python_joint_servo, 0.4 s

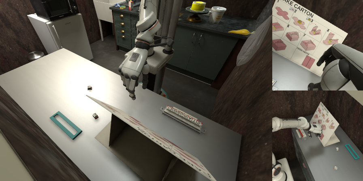R joints -33 -4 128 -47 27 62, 515 263 144, 3 14 -99, 100 -1 3, 44, tips 21 21 177, 21 111 178, 9 62 106, -14 57 94, -30 55 85. Torso joints 512. Base. Camera 869 496 585, -57 -40 -72, -58 81 1
arm.servo_j([-0.581, -0.065, 2.242, -0.812, 0.472, 1.088])
arm.gripper.move(0.044)
arm.move_thumb(0.021, 0.021, 0.177)
arm.move_index(0.021, 0.111, 0.178)
arm.move_middle(0.009, 0.062, 0.106)
arm.move_ring(-0.014, 0.057, 0.094)
arm.move_little(-0.030, 0.055, 0.085)
torso.move(0.512)
base.move(0.000, 0.000, 0.000)

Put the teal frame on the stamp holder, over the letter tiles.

arm.servo_j([-0.286, -0.051, 2.214, -0.353, 0.361, 0.475])
arm.move_thumb(0.021, 0.022, 0.177)
arm.move_middle(0.009, 0.061, 0.105)
arm.move_ring(-0.014, 0.057, 0.093)
